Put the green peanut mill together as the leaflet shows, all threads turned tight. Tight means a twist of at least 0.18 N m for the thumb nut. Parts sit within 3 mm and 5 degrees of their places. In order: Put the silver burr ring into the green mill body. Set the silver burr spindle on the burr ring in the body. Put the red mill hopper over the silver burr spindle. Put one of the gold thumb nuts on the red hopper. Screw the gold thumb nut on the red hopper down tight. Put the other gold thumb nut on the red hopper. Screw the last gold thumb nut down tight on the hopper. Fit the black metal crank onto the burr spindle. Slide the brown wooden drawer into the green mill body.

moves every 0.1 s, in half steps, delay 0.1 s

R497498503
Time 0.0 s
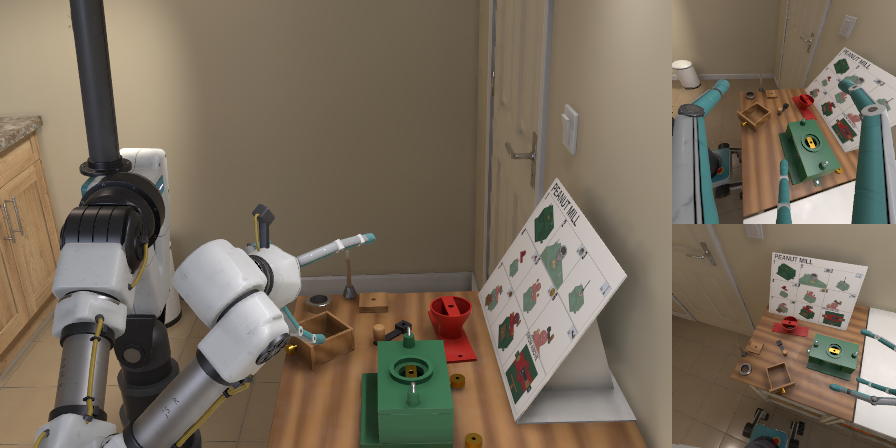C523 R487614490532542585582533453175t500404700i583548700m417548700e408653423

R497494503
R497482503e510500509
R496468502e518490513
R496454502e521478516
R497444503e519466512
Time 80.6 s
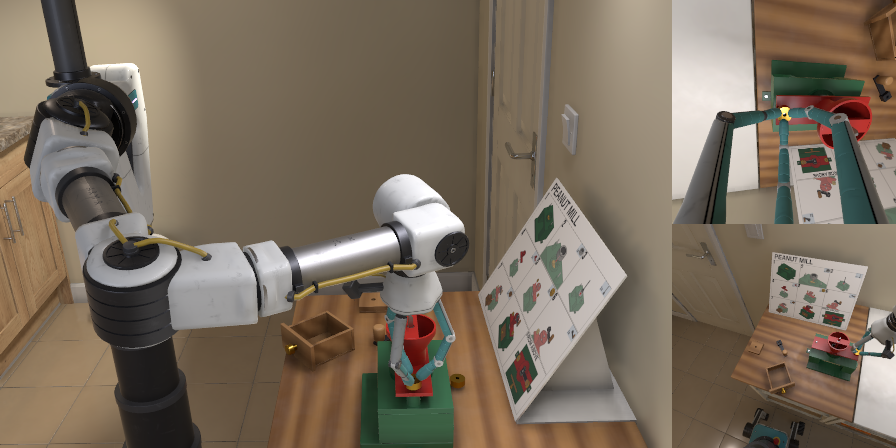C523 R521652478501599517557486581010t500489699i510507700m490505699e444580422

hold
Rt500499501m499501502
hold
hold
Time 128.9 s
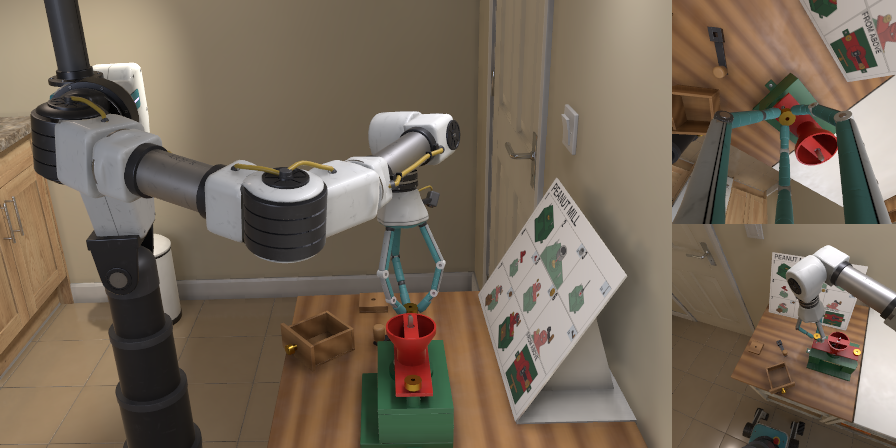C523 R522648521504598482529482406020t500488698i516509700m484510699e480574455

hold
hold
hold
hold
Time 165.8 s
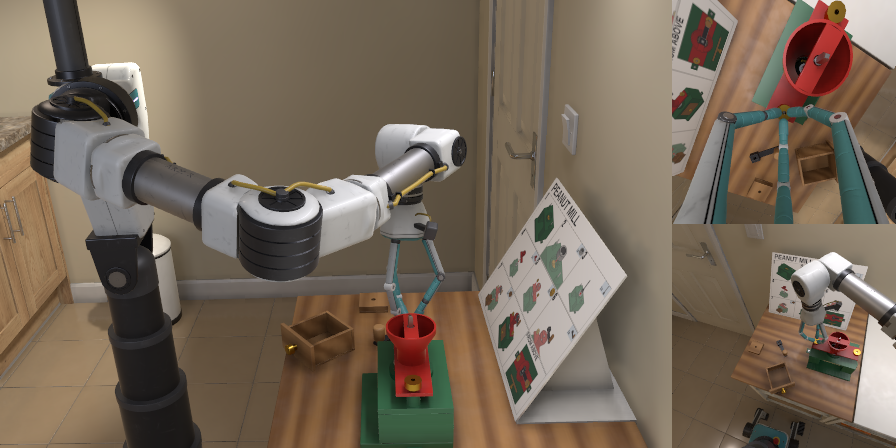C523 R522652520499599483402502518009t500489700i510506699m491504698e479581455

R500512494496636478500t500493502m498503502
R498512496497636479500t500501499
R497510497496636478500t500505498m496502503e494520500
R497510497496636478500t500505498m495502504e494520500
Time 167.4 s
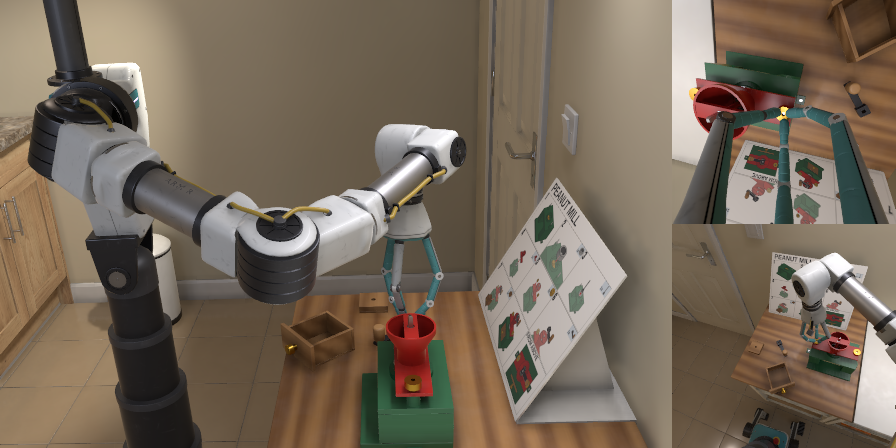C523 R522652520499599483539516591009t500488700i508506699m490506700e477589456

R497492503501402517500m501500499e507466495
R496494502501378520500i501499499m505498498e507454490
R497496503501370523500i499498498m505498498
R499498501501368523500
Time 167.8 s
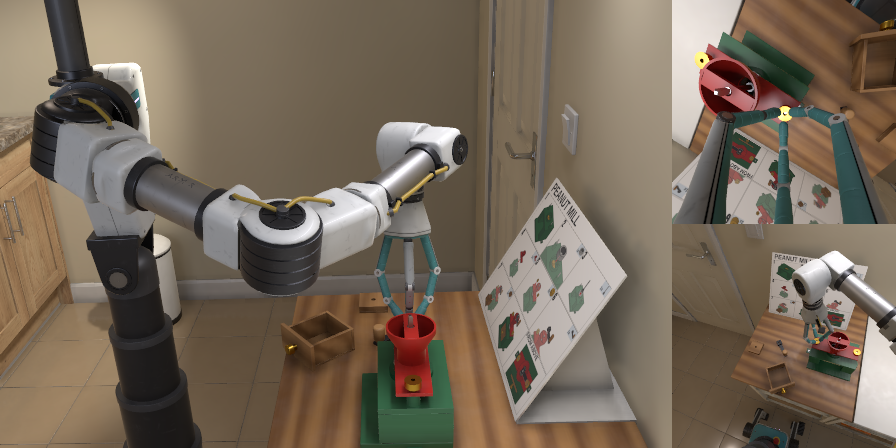C523 R522651519499599483491517598014t500488700i511508701m487507701e478584455

R497498503501368523500i499499499
R499498501501368523500i500499500
R497498503501368523500
R499498501501368523500
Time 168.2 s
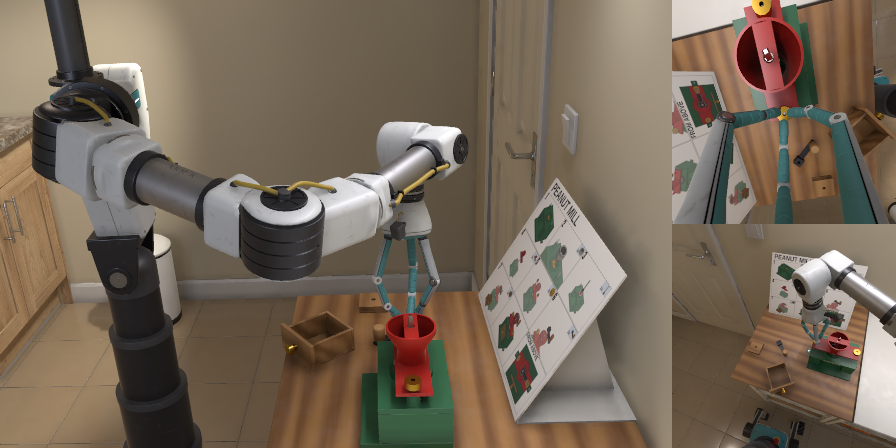C523 R522651519499599483421509560011t500488700i510506699m489506700e479580455

R497498503501366523500
R496498502501366523500
R497496503501368523500
R499496501501368523500
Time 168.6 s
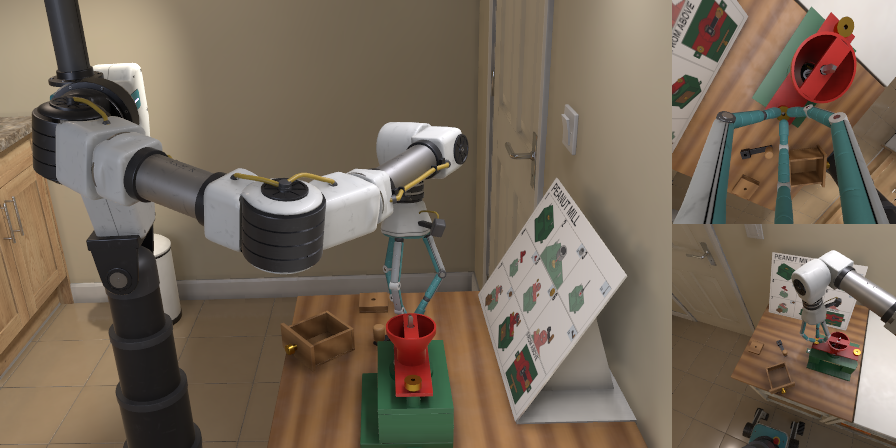C523 R522651519499599483404494473011t500488700i510506700m489506700e480576454

R499498501501368523500e500478494
R499498501501368523500
R497498503501368523500
R496498502501366523500
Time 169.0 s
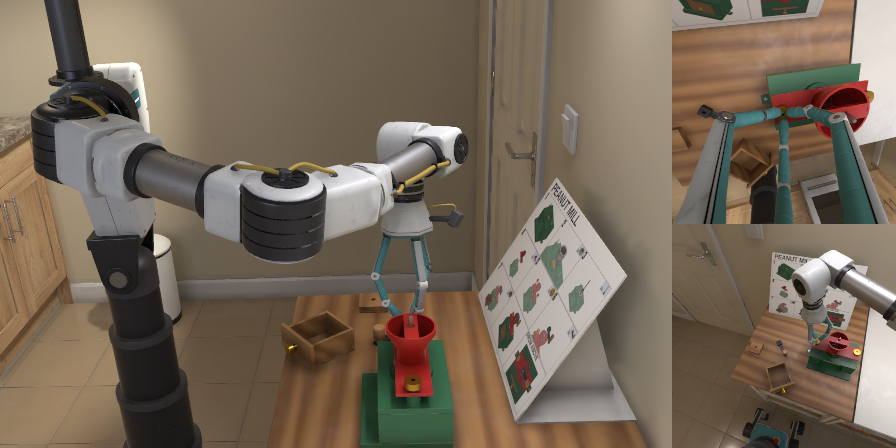C523 R522651519499598483446485417011t500488700i510506700m489506700e480573454

R497498503503366524500
R499498501501368523500
R499498501501368523500
R497496503501368523500
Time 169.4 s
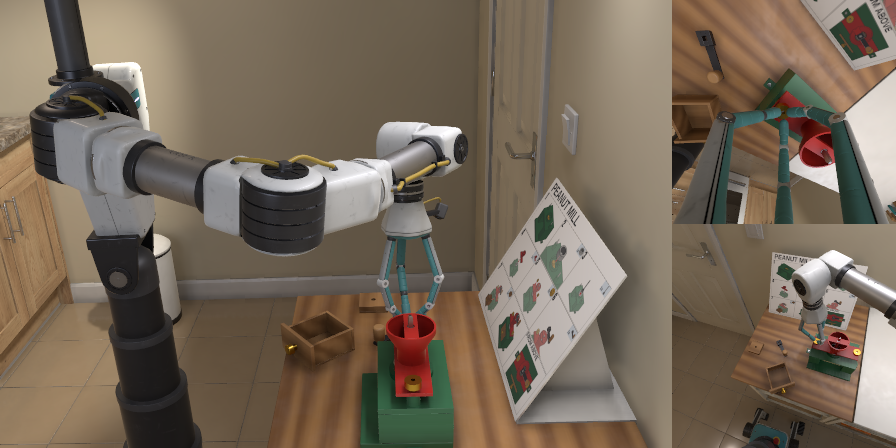C523 R522651519499599483525484405011t500488700i510506700m489506700e480571454

R497498503501368523500
R497498503501368523500
R499498501501366523500
R499498501501366523500
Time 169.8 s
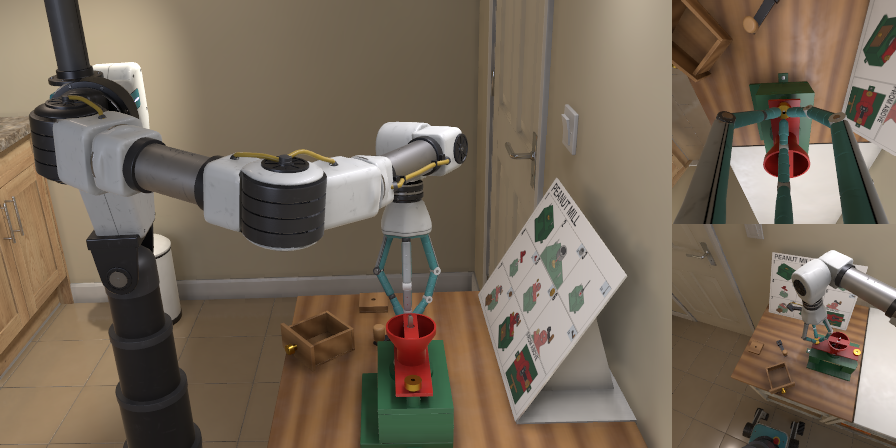C523 R522651519499599483588493453010t500488700i510506700m490505700e480570454

R497498500500368524500
R496498502500368524500
R497502503501384520500
R497514503502426513500
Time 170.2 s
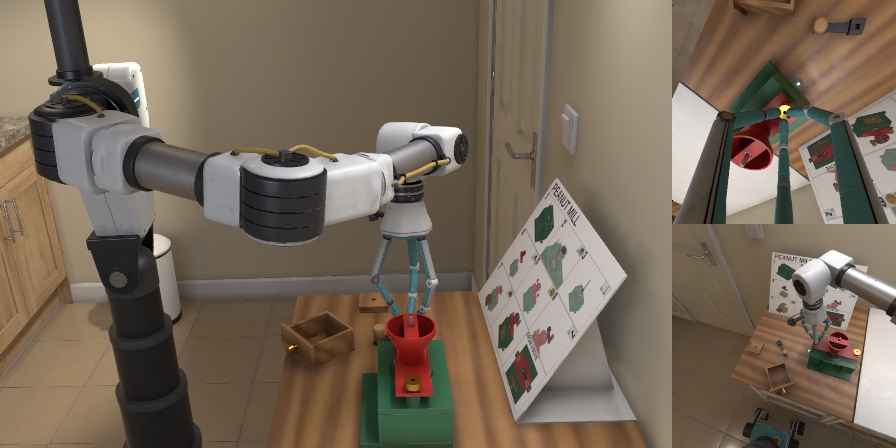C523 R522651519499599483594507532010t500488700i510506700m490506700e481568454

R499520501500466506500
R499516501
R499512499497516497500
R497512497498560490500m501501500
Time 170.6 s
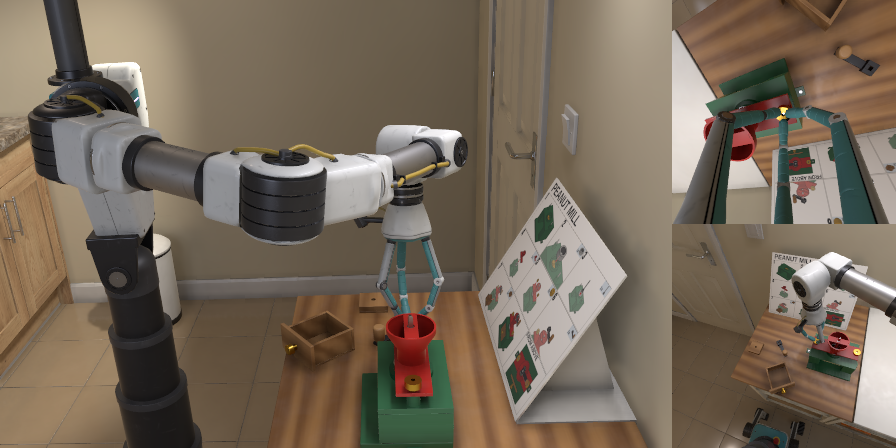C523 R522653520499599484578511561009t500488700i508504698m489505699e481569455

R497512497498600485500i503503503
R497512497499626480500m501501500e499508499
R497512497499634477500i504504503e497512497
R497512497497636476500i504504503e497512497
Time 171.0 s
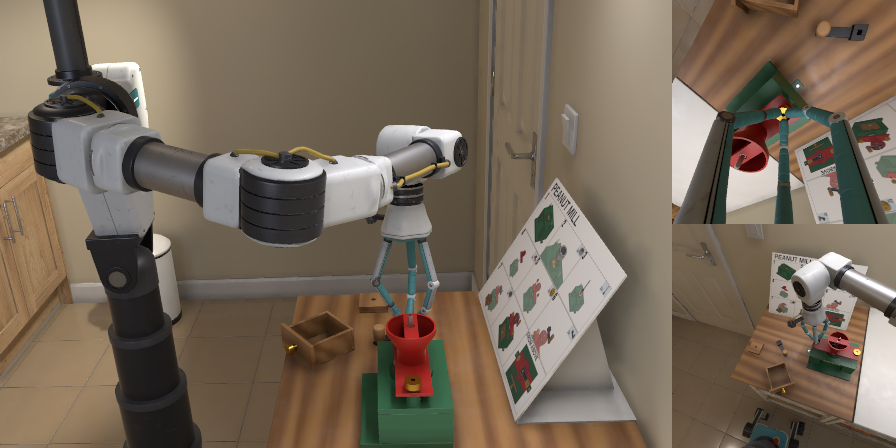C523 R522653520499599483598504518008t500489699i508504698m490506699e481570455

R496512499497636476500i504504503
R499512499499636477500i504504503
R499514499499636477500
R499514499497636476500i505503503
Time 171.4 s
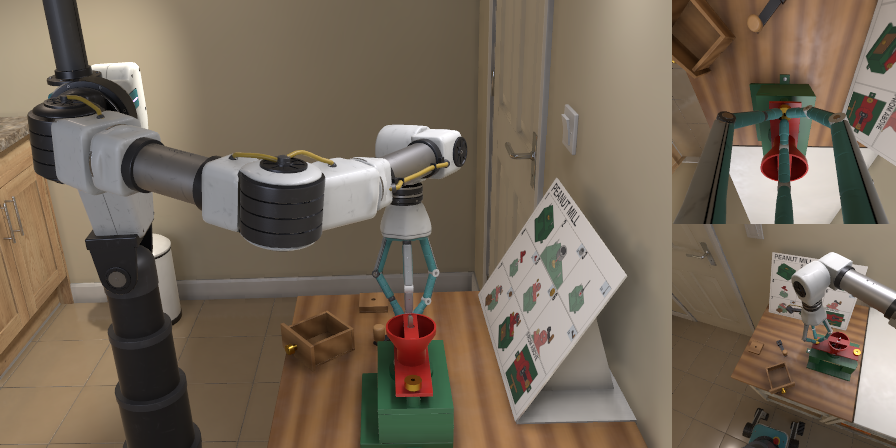C523 R522652520499599484580491441008t500490699i509506699m490506699e480571454

R499514499496636478500t500497502i505503503
R500514497496636478500
R500512497496636478500t500495502
R501512496496636478500
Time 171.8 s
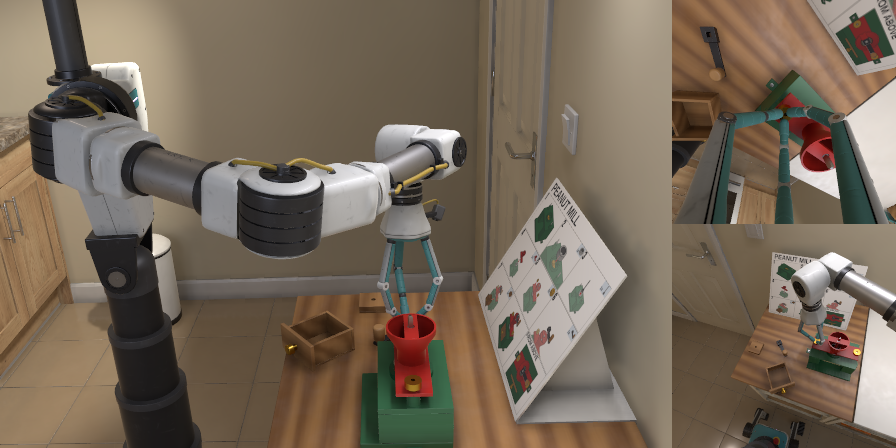C523 R522652520499599484510484402008t500492698i510505700m490506699e480573454

R501512496497636476500t500494502
R501512496497636476500t500493503
R500512497497636476500t500492503i502504501m499499500
R500512497497636476500t500491503i501503500
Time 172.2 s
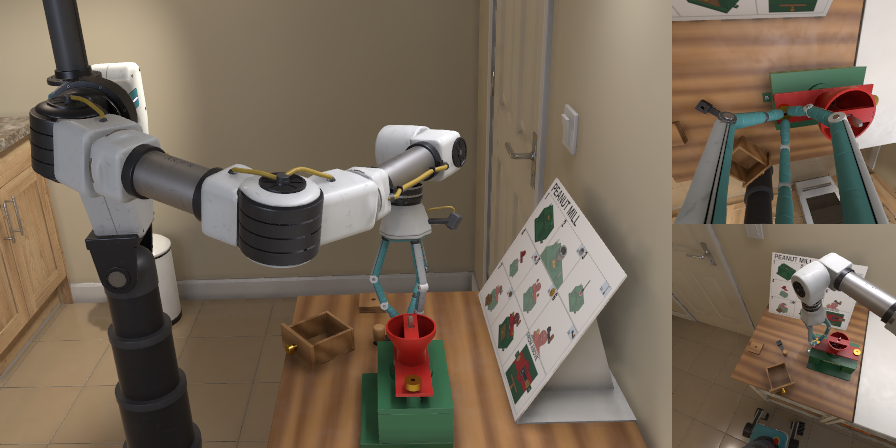C523 R522653520499599484434487426009t500492698i512506701m491507699e479576454

R500512497496636478500t500489504
R501510496496636478500t500488504i499501499e497514500
R501510496496636478500i498498499m499499501
R503510494497636476500t500487505i497497499m499499501
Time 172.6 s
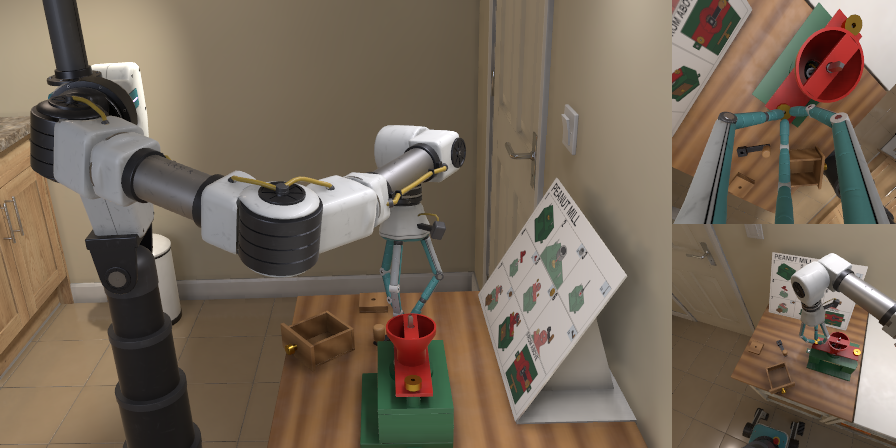C523 R522653520499599483400499498010t500493698i513509701m491506699e479579455

R501510496497636476500t500487504
R501510496499638477500t500488504m498496501
R501512496499638477500i498499499m498496500
R501510496497636476500t500504499m497494501
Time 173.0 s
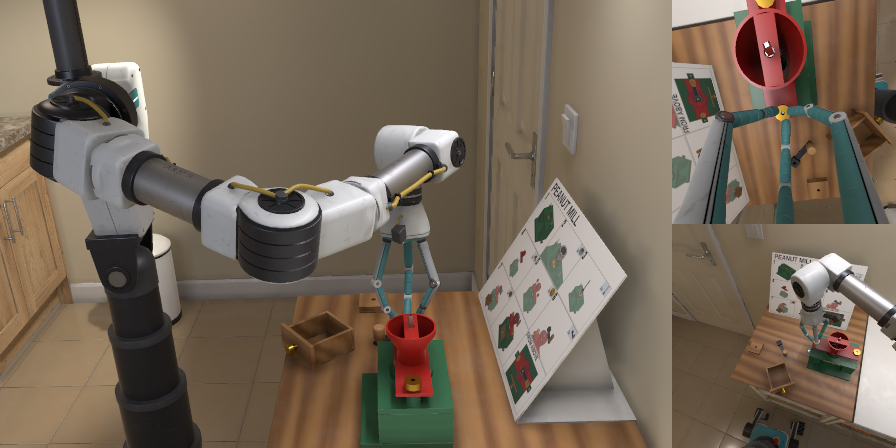C523 R522653520499599484431511571017t500481702i512505700m492509699e479582455

R500508497496636478500t500509497i496502500m496492500
R503508497497636476500t500509497i496505500m496491500
R501504496497620479500t500506498i496506500m496490500
R500492497498578487500i495507501m497488500
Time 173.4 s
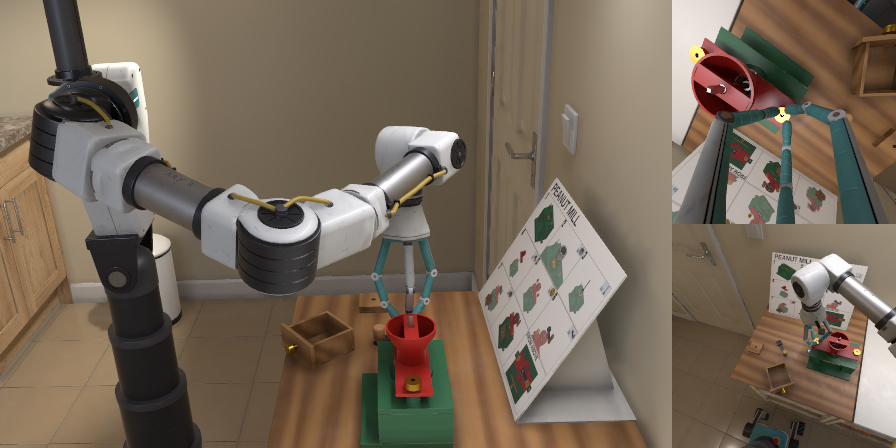C523 R522653520499599483506517598015t500486701i513500699m491511700e478586455

R500486497498524496500t500505498i495508501m496487500
R500488497499464507500t500500499i495506500m500491499
R497490500499420513500t500499500m503497499
R497494503501398517500i497500499m503505500
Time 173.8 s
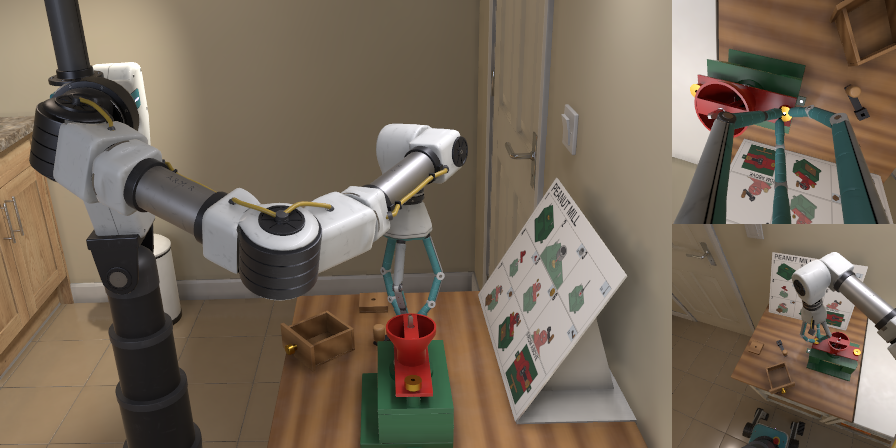C523 R522652519499599483530516594011t500490699i510509700m487499700e478586455

R497496503501392517500t500499501i502496500m502507500
R497498503501390520500i503496500m501505500
R499498501501388520500e503478494
R497496503501388520500i501499500
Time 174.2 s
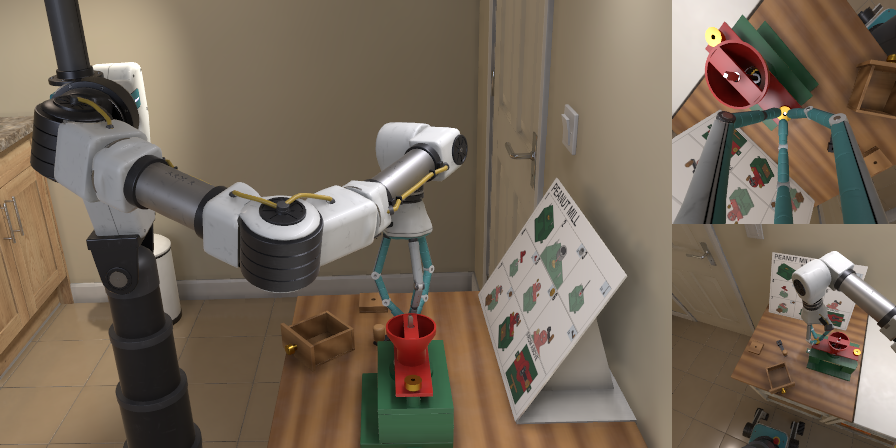C523 R522651519499599483466516593010t500488700i509507699m490505699e478583455

R497498503501388520500
R497498503501390517500
R499498501501404517500
R497498500501438511500
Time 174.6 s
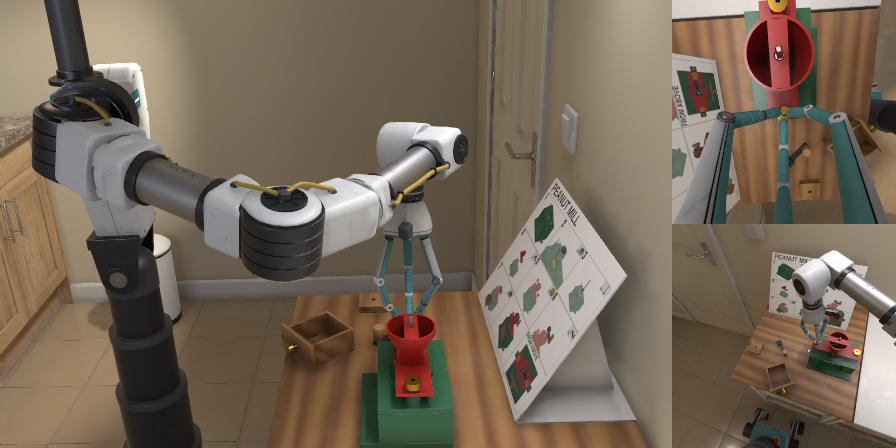C523 R522651519499599483413508550010t500488700i510506699m490505699e479580455

hold
R497498503500492500500
hold
hold
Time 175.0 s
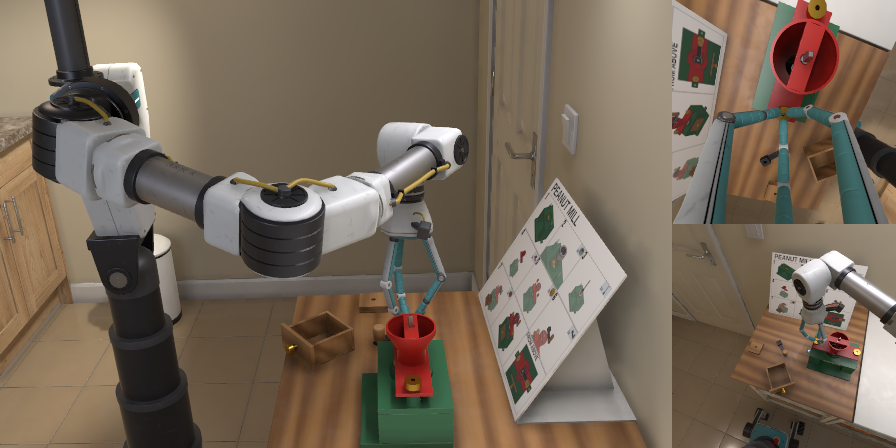C523 R522651519499599483403503524010t500488700i510506699m490505699e479579455

R499496501t500496500i504502500m496503500
R499494501t500490500i509505500m492506500
R499494501503506500500t500488500i511506500m490507500
R497496500504510498500
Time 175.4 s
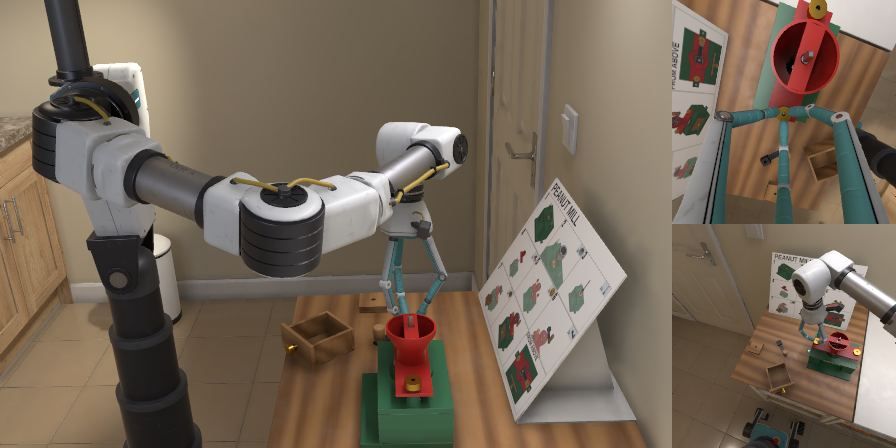C523 R522651519499599483403503524020t500483700i514508699m486508699e479579455

R497498500507516498500m496502500
R497498500508516497500
R497498500508516497500
R497498500507512498500
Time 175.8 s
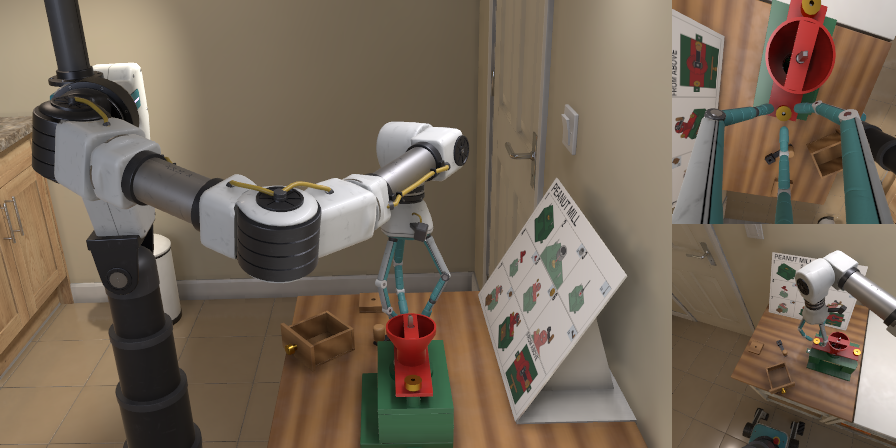C523 R522651519499599487405503532037t500475700i522512699m478513699e478580453

R497498500504508498500
hold
R497498503
hold
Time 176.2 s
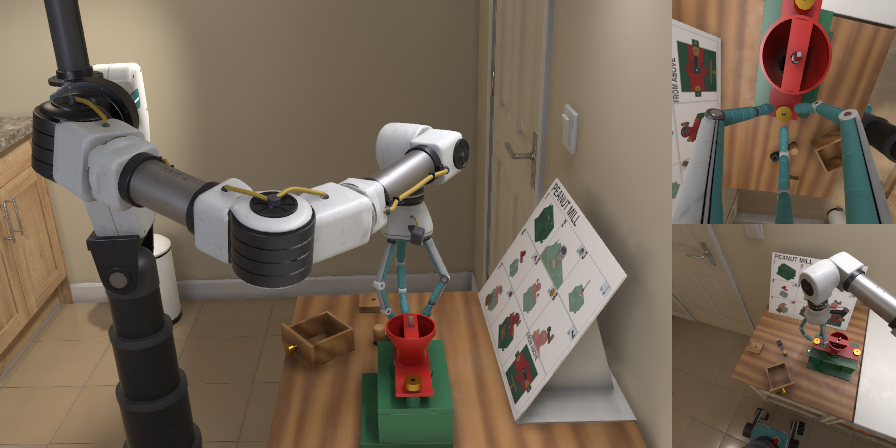C523 R522651519499599490407503537037t500475700i522512699m478513700e476580451

R497504503501494501500
R499510501504486501500
R497516500504480501500
R497518500507476501500
